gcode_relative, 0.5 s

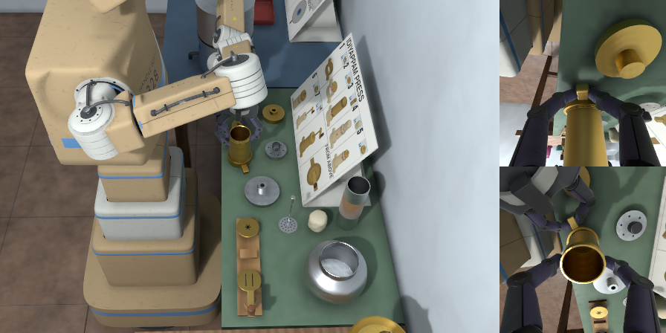R 312 -10 105, 0 0 -100, 98 -19 0, 53, tips 0 -35 146, 0 35 146. L 296 38 15, 15 -49 -86, 95 30 0, 12, tips 0 15 145, 0 -14 146. Base. Camera 277 -942 1219, 4 59 -80, 100 -3 3

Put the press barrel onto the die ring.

T1 G91 G1 X-0.5 Y0.1 Z-2.0 A-0.1 B0.1 C-10.7 S38.2
T2 G91 G1 X0.0 Y-0.3 Z0.0 A0.0 B0.0 C0.0 S0.1
